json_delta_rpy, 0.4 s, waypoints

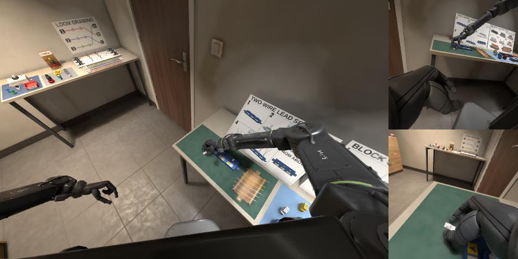R 505 -114 13, -22 44 -87, 87 49 3, 10, tips 13 23 104, 13 55 105, 5 37 62, -8 34 56, -18 33 50. L 291 329 74, -57 -57 -59, -73 68 5, 8, tips 13 -24 105, 13 -54 105, 5 -37 62, -8 -34 55, -18 -33 50. Base. Camera 129 -7 695, 63 -7 -77, -11 -99 0

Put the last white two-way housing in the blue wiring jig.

{"right": {"position": {"x": -0.2, "y": -0.3, "z": 0.4}, "rotation": {"roll": 0.0, "pitch": -0.1, "yaw": 0.0}, "grip": 0.00, "thumb": {"thumb_x": 0.4, "thumb_y": 7.7, "thumb_z": 0.1}, "index": {"index_x": 1.0, "index_y": -8.8, "index_z": 0.1}, "middle": {"middle_x": 0.0, "middle_y": -0.1, "middle_z": 0.0}, "ring": {"ring_x": 0.0, "ring_y": 0.0, "ring_z": 0.1}, "little": {"little_x": 0.9, "little_y": 0.1, "little_z": -0.5}}, "left": {"position": {"x": 0.1, "y": 0.0, "z": 0.0}, "grip": 0.11, "thumb": {"thumb_x": 0.6, "thumb_y": -0.2, "thumb_z": 0.0}, "index": {"index_x": -0.1, "index_y": -0.4, "index_z": 0.0}, "middle": {"middle_x": -0.2, "middle_y": 0.5, "middle_z": -0.9}, "ring": {"ring_x": 0.0, "ring_y": 0.0, "ring_z": 0.1}, "little": {"little_x": 0.1, "little_y": -0.1, "little_z": -0.4}}, "base": {"forward": 0.1, "left": 0.1, "turn_left": 0.0}}
